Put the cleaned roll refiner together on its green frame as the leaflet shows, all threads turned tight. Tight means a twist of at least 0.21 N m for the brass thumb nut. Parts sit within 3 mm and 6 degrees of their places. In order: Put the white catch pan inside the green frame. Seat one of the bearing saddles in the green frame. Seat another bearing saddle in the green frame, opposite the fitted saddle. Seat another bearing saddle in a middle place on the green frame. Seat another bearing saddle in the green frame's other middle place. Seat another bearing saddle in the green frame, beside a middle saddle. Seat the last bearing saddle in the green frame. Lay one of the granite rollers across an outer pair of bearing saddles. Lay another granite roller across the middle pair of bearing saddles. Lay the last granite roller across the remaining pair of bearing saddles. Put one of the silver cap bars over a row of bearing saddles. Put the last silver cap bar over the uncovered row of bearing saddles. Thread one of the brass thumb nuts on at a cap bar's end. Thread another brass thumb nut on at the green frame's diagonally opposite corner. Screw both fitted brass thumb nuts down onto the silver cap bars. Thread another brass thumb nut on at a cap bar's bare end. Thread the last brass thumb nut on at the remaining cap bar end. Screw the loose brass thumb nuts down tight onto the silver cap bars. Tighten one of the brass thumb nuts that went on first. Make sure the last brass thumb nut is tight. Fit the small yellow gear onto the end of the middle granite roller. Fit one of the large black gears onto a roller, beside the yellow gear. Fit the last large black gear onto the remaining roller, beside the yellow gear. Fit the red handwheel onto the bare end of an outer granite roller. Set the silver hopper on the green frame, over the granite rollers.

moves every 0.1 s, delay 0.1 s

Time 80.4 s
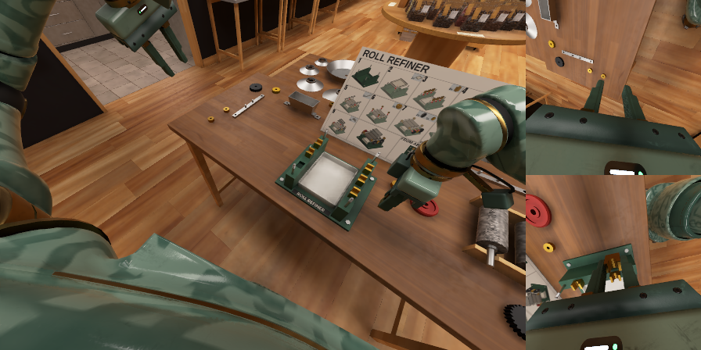C555 R573593298501600500434500425025e624553246 L454548358514594532441534427034e394538313

R461500535501499500500
R461500534
R461501534501499501500
R461504535501499501500e462494530
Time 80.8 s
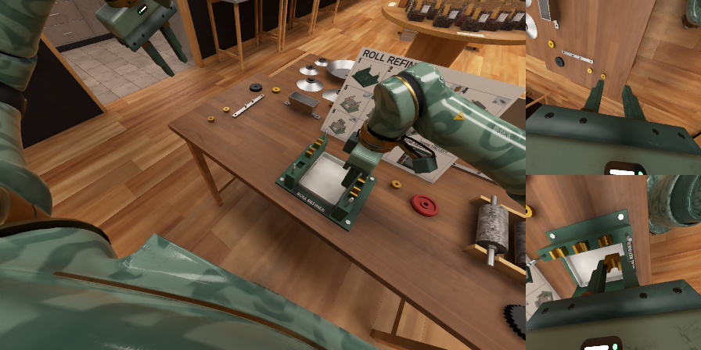C555 R555594314501600499435500424025e609553264 L454548358514594532441534427034e394538313

R462506535e459493528
R463507534
R466508531
R474508524501499500500
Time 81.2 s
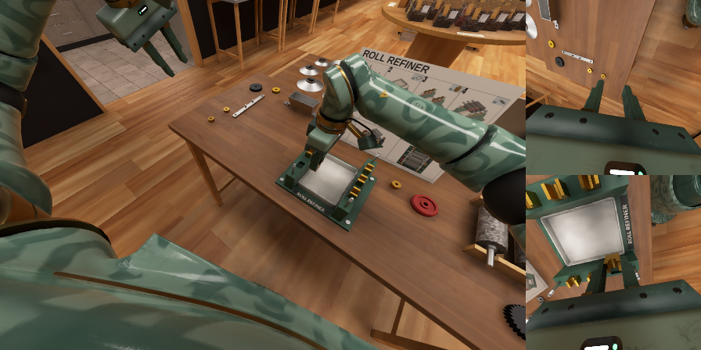C555 R538597329500600499436499423025e590551276 L454548359514594532441534427034e394538313

R484508516
R493507508
R499505502501500501500
R501502500
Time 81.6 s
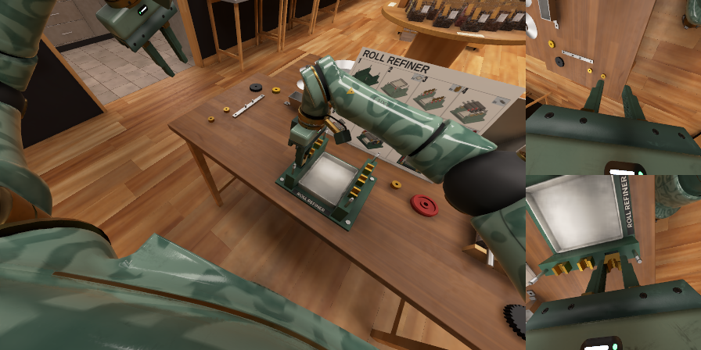C555 R532600335500600500436500423025e579552281 L454548359514594532441534427034e394538313

hold
hold
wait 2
R500501500
R500503501
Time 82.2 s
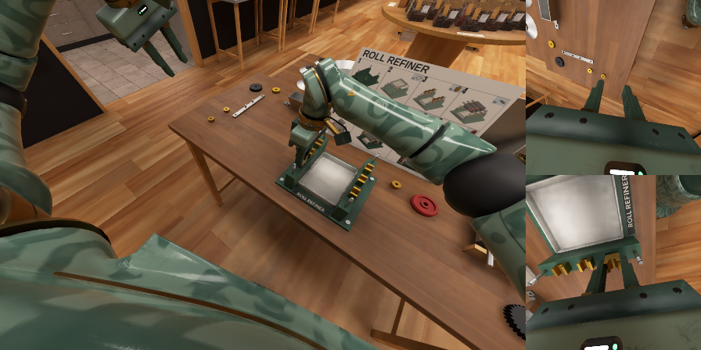C555 R532601335500600500436500423025e579552280 L454548359514594532441534427034e394538313

R500503500
R501503500
R501503500
R500502500
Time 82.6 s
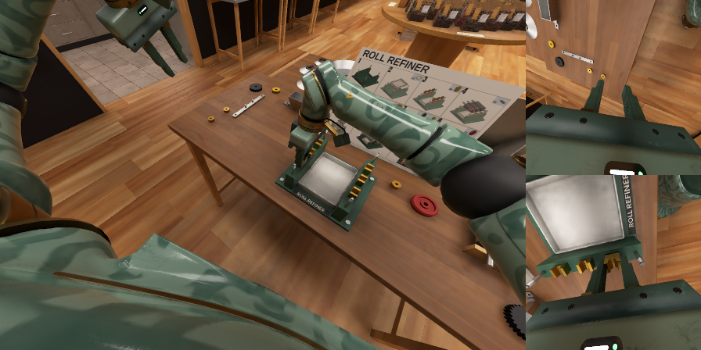C555 R532602335500600500437500423025e579553280 L454548359514594532441534427034e394538313

R500503499
R500504499
hold
hold
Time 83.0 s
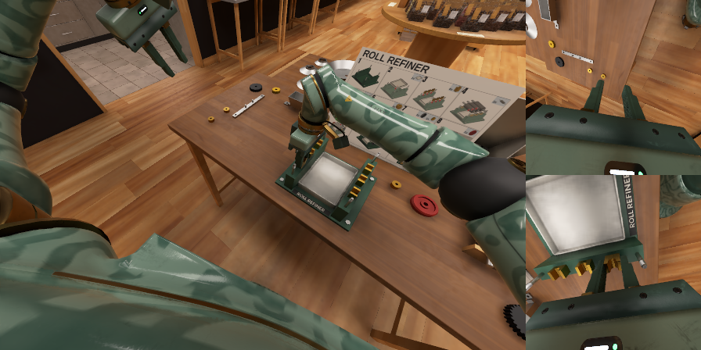C555 R532604335500600500437500423025e579554280 L454548359514594532441534427034e394538313

hold
R500504499
R500507499
R500505500
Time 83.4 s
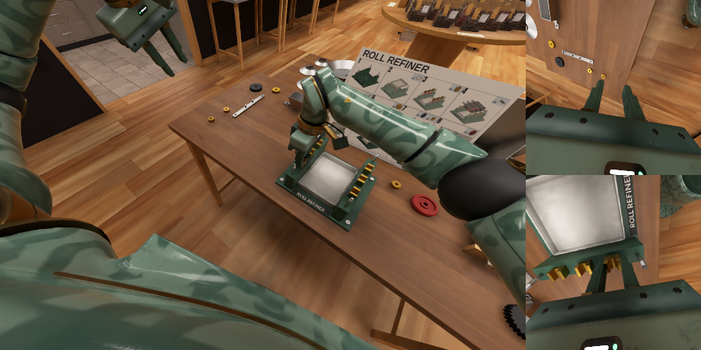C555 R532605335500600500437500423025e579554280 L454548359514594532441534427034e394538313

hold
R500501500
hold
R500501500500500500510
R500501500500500500508
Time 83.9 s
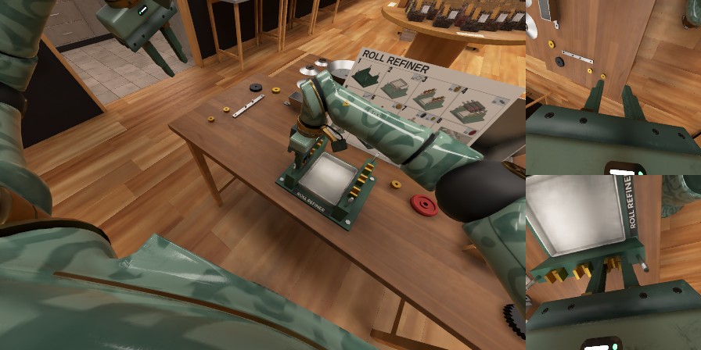C555 R532606335500600500436500423025e579555280 L454548359514594532441534427034e394538313

hold
hold
R500498499
R500494499
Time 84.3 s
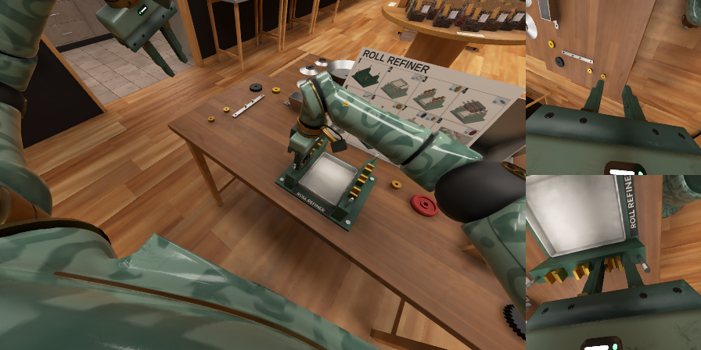C555 R532606335500600500436500423033e579555280 L454548359514594532441534427034e394538313

R501488499
R506486498500499500500
R513486495500497500500
R526488490500493500500
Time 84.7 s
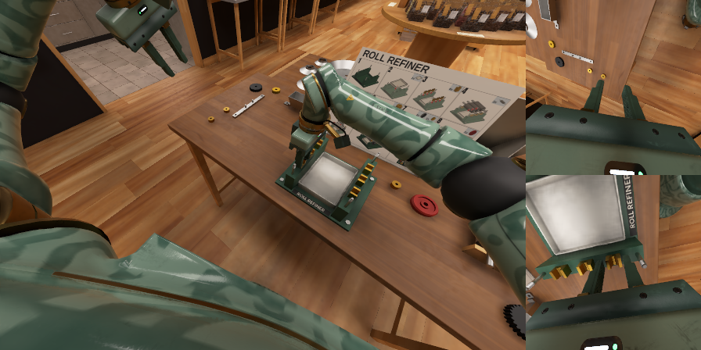C555 R533602335500600500437500422033e580553280 L454548359514594532441534427034e394538313

R538490486500489500500
R545492483500487500500
R548492482500485500500
R549493482499483500500
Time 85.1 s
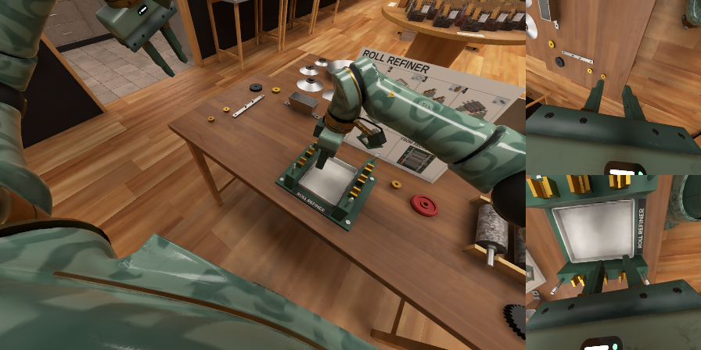C555 R548598330500600501449501414033e595550274 L454548359514594532441534427034e394538313

R550495482499482500500
R550497482499481500500
R550498482499480500500
R549499482500480500500
